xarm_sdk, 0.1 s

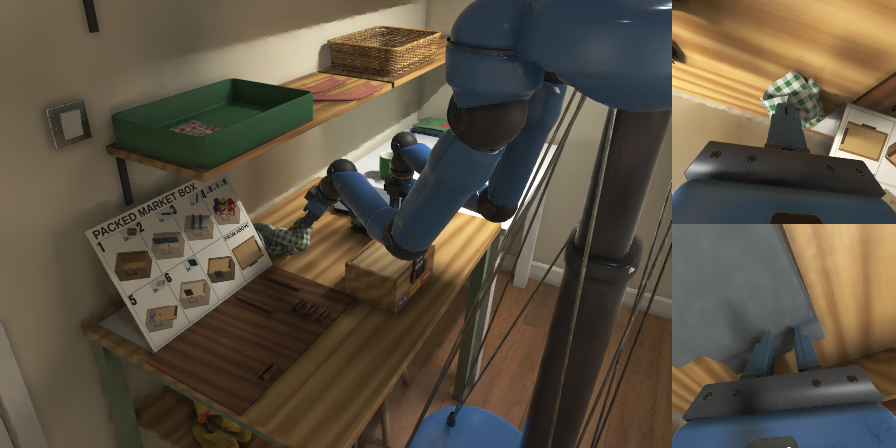R 438 -319 66, 0 0 -100, -96 28 0, 30. L 618 -96 97, 56 -11 -82, -1 99 -15, 2. Base. Camera -124 996 815, 45 -75 -48, -86 -51 0
right.set_servo_cartesian([437.7, -318.9, 66.3, 180.0, 0.2, -106.2])
right.set_gripper_position(267)
left.set_servo_cartesian([618.3, -96.2, 97.3, -169.9, 33.3, -173.6])
left.set_gripper_position(16)
base.move(0.0, 0.0, 0.0)

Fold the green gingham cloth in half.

left.set_servo_cartesian([606.5, -88.9, 107.3, -174.8, 30.5, -180.7])
left.set_gripper_position(7)
base.move(-0.2, 0.0, 0.0)
